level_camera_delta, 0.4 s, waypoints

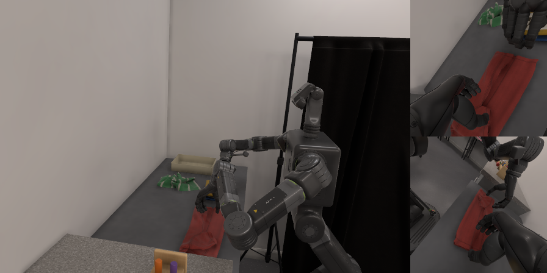R 132 628 1357, 0 100 0, -25 0 -97, 50, tips 15 14 124, 21 80 125, 4 80 125, -13 80 122, -27 82 109. L 62 643 1154, 19 98 -11, 80 -22 -56, 51, tips 15 -14 124, 21 -80 125, 4 -80 125, -13 -80 122, -27 -83 109. Base. Camera 760, 1 26 97, 100 -6 0

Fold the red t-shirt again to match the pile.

R504513496500500500501t500500500i500500500m500500500r500500500l500500500 L473495548508552509501t500500500i500500500m500500500r500500500l500500500 B500500500
